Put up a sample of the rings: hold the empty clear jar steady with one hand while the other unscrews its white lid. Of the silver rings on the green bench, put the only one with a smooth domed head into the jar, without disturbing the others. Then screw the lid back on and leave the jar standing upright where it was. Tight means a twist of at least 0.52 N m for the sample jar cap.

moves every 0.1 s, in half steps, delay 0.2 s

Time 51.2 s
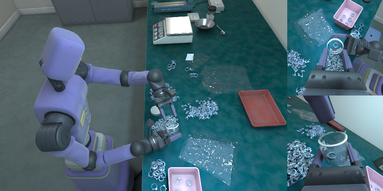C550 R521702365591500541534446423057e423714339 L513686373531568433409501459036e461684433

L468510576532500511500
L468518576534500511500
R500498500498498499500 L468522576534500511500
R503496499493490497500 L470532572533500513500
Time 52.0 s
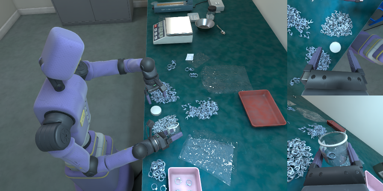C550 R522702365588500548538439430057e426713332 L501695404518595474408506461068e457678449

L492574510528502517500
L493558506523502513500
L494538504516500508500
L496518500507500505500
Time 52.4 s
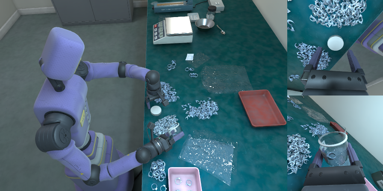C550 R523702364583500555541433438057e430710322 L499712408503600495407501463068e457681446

L496504499502500501500
hold
hold
hold
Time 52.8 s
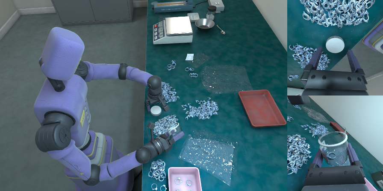C550 R523702364583500555541433438057e430710322 L499716408500600500407500463068e457683444

L498508499
L497518501
L497528501
L496532499
L496526499
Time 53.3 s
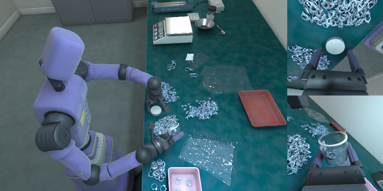C550 R523702364583500555541433438057e430710322 L499718408500600500407500463068e457683444

L496516500
L497506501
L498500499
hold
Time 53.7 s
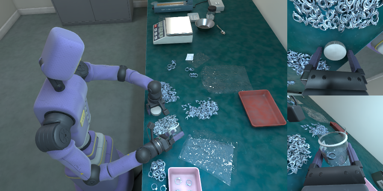C550 R523702364583500555541433438057e430710322 L499724408500600500407500463068e456686444

L498498499500500500460
L498498499500500500460
L498498499500500500460
hold
L497498501500500500460
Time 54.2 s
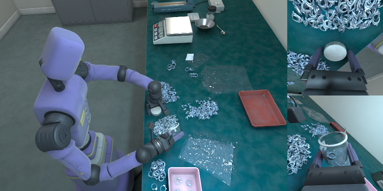C550 R523702364583500555541433438057e430710322 L499725408500600500407500463068e456686444

L496498500500500500490
L496498499500500500490
L498498499500500500490
hold
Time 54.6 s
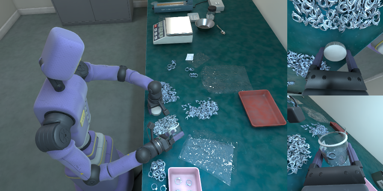C550 R523702364583500555541433438057e430710322 L499724408500600500407500463055e456686444

hold
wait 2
L498478499497502497500
L499456497492502493500e506482513
L500432496485504488500
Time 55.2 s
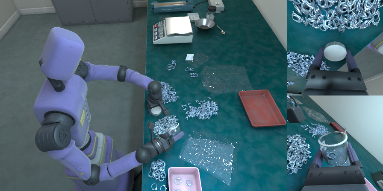C550 R523702364583500555541433438057e430710322 L499724408500600500407500463055e456686443

L503414488479508483500
L508410475473510481500
L514414460473510481500
L519426441474510479500
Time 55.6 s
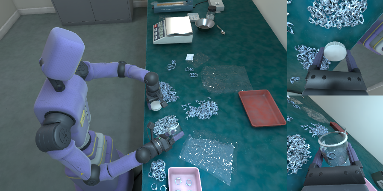C550 R523702364583500555541433438057e430710322 L499710407509599489406505466055e456681448

L523438425472510478500
L527446416472510478500
L530456413473510476500
L531472411473508476500
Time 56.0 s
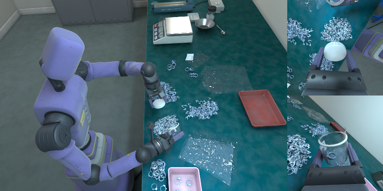C550 R523702364583500555541433438057e430710322 L504694395523592468405514472055e459678445

L531488416474508479500
L527506437479506483500
L518518460487502489500
L508516480
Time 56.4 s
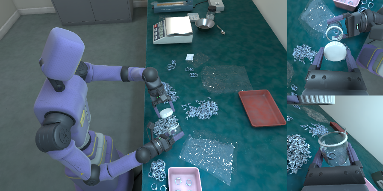C550 R523702364583500555541433438057e430710322 L511688376534579450406524475055e463680435

L503508493
L498504499498500499500
hold
L497498501
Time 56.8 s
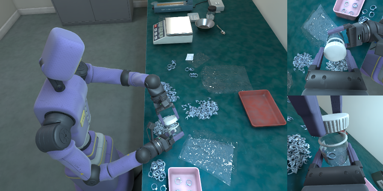C550 R523702364583500555541433438057e430710322 L515691370537575445407527474055e463682432

hold
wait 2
L498502499
L499504497
L500504494
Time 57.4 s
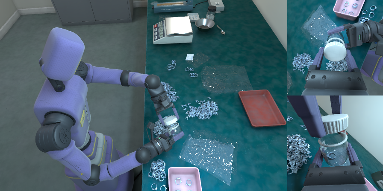C550 R523702364583500555541433438057e430710322 L515691370537574445407527474055e462683432

L500506494
L502508494
L502508494
hold
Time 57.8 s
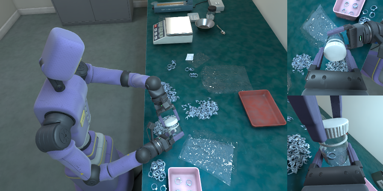C550 R523702364583500555541433438057e430710322 L515692369537574445407527474055e462683431

hold
hold
L500500500508516486500
L500500500518536471500e505486509
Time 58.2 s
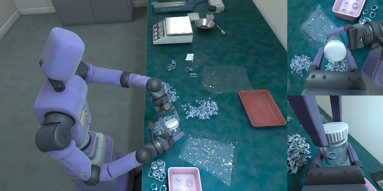C550 R523702364583500555541433438057e430710322 L516693368537574444407527474055e462683430

L500500500528554457500
L498500499533566449500
L498500499535570445500
L500500500535570445500
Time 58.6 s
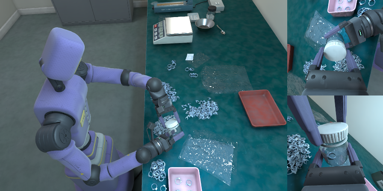C550 R523702364583500555541433438057e430710322 L516693368537574444411546503055e463681432

L500500500535570445500
L500500500537572444500
L498500499537572444500
L498500499535572443500
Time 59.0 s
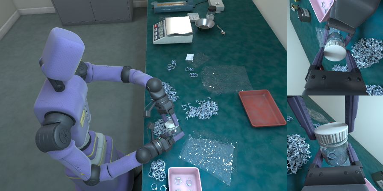C550 R523702364583500555541433438057e430710322 L516694368537574444452567557055e464678434

L500500500535572445500
L500500500536570446500
L497500501537570444500e505480504
L497500501537572444500
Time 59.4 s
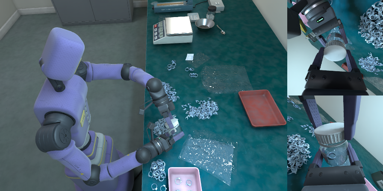C550 R523702364583500555541433438057e430710322 L516694368537574444520553583055e464675436

L500500500536570446500
L500500500536570446500
L500500500535570443500
L500500500535570443500
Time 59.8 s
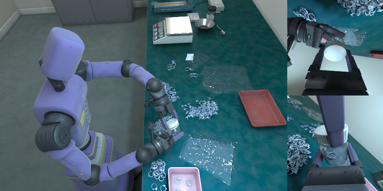C550 R523702364583500555541434438057e430710322 L516694368536574444576511564055e465672438

L500500500536570446500
L500500500537570444500
L500500500535570443500
L500500500535570443500
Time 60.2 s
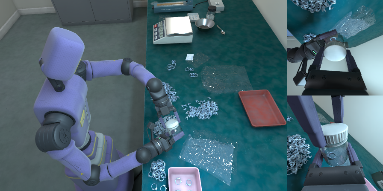C550 R523702364583500555541434438057e430710322 L516694368536574444592463511055e465669438

L500500500535570443500
L500500500535568445500
L500500500532562450500e503486499
L500500500528554455500
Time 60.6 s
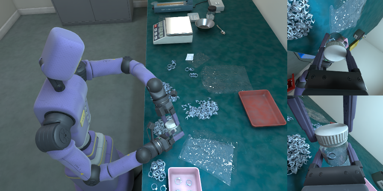C550 R523702364583500555541433438057e430710322 L516694368536574444559435452055e465667439

L500500500523544464500
R496498500 L499500502518534471500
L499500502513526477500
L498500499511518483500
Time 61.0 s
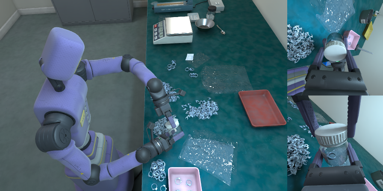C550 R524702364584498554539433437057e430710323 L516694368536575444513437424055e466665439

L498500499507512488500
hold
hold
R495498502498492506500 L499500502505504493513
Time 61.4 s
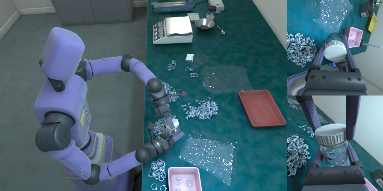C550 R524702364585497553538433436057e429710323 L516694368536574444498440420055e466665440

hold
hold
hold
L496498499501502498500
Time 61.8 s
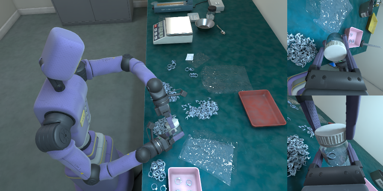C550 R524701364585497553538433436057e430710323 L516694368537574444498441420058e466665440

R497498501 L496498500495490507500
L495498502489476517500
L496498500478454534500
L497498501467432551500
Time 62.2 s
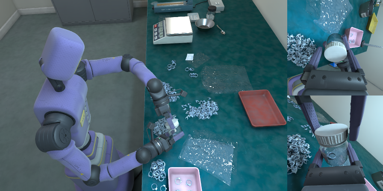C550 R523702364583500556541433438057e430710322 L516694368537574444500440420068e466665440

L497498501463424556500
L497498501463424556500
L496500500462424558500e500508496
L496500499462422558500
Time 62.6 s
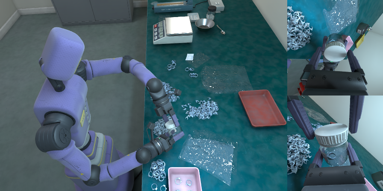C550 R523702364583500556541433438057e430710322 L516694368537574445554434448068e465667439

L498498499463422556500
L497498501462424558500
L496498500462424558500
L496500500462424558500
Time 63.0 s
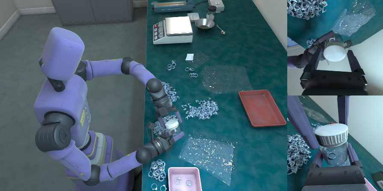C550 R523702364583500556541433438057e430710322 L516694368538574445592461511068e465669439

L496500499463424556500
L498498499463424556500
L496498499462422558500e501508492
L496500500462424558500
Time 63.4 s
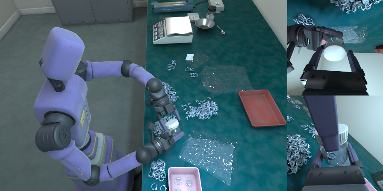C550 R523702364583500556541433438057e430710322 L516694368537575445574512566068e465672437

L497498501463424556500
L497498501463424556500
L496498499460422557500
L496498499462422558500
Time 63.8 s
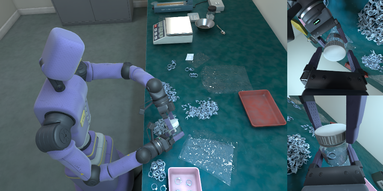C550 R523702364583500556541433438057e430710322 L516694368537575445511556582068e464675436

L497498501462424558500
L497498501463424556500
L498500499463422556500
L498500499462422558500e497512486
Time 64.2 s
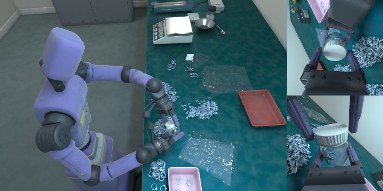C550 R523702364583500556541433438057e430710322 L516694368537574444441565548068e464679434

L497498501463424556500
L497498501464426554500
L496498499466434549500
L496498499472446538500e492520476
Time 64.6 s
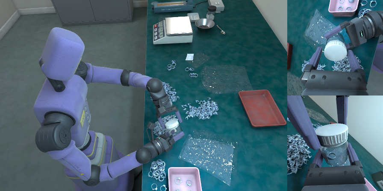C550 R523702364583500556541433438057e430710322 L516694368537575445407534484068e463682431

R494498504507500505500 L498500499481468521500e490524477
R493500508515500510500 L499502497487490501500
R491502512524500516500 L501504496486500492500e485528490
R488504515529500518500 L501506496485500490500e479534483
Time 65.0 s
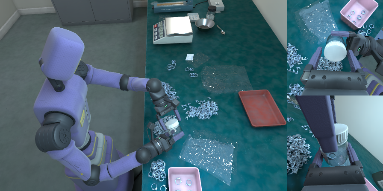C550 R523702364583500556542435437057e430710323 L516694368538573443417500445068e461687427

R488504515529500518500 L500506494484500487500
R490502515529500520500 L500504494484500487500e480526492
R490504513529500520500 L501504496487500490500
R489504513531500519500 L501504498491500494500
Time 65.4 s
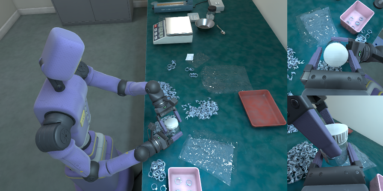C550 R521703367583500556550456425057e427712328 L517695367543563436417500444068e456694425

R488504515531500519500 L498500499495500496500
R488504515529500520500
R491502512524500516500
R493502508519500512500
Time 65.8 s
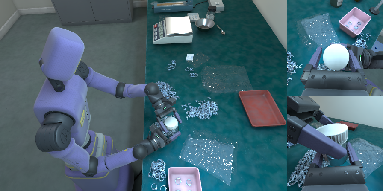C550 R519704370583500556555483418057e425714333 L517696366546556431417500444068e454697424

R494500504
R497498501
R498498499500500500500
L498500499500500500460
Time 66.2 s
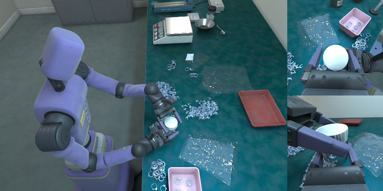C550 R518705372583500556556500417057e423714337 L517696366546556431417500444068e454697424

L497500501500500500460
L497498501500500500460
hold
hold
L498498499500500500460
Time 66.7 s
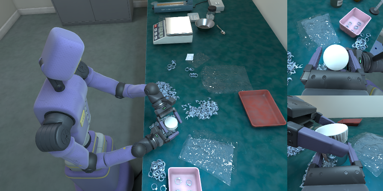C550 R518705372583500556556500417057e423714337 L517696366546556431417500444068e453697425

L497498501500500500490
L497498501500500500490
L497498501500500500490
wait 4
R497498501500500500511
hold
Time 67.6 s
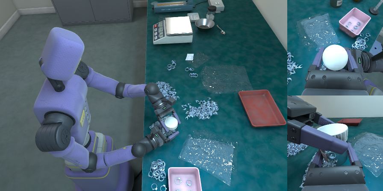C550 R518705372583500556556500417057e423714337 L517696366546556431417500445055e453697424

L498498499
L498498499
R493496497
R486496492
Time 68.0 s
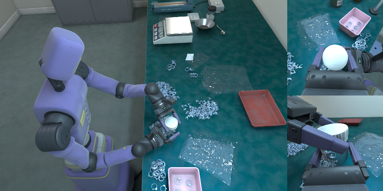C550 R518705372583500556556500417068e423714337 L517696366546556431417500444055e454697424

R469498481 L500498504501498498500
R449498467 L504498512501496498500
R433498458 L515498534500490500500
R428498454 L531500564500480500500
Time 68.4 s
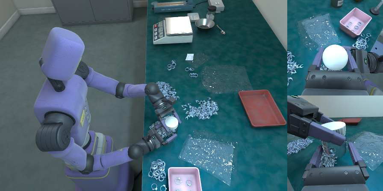C550 R513705369583500555555500417068e420715336 L518696367547556431417500444055e454697425

R436498462 L542500583500474500500
R455498473 L547500589500472500500
R475498486 L548500592500472500500
L547500594500472500500
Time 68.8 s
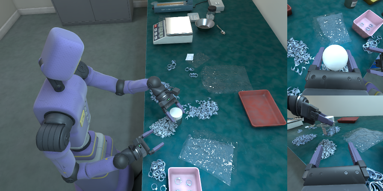C550 R499705360583501556556500417068e405715327 L526696381557556439427500432055e453697429

L547498594500472500500
R498500499 L547498594503472499500
L546498591503472499500e512474520
L546498591501472498500e514472518
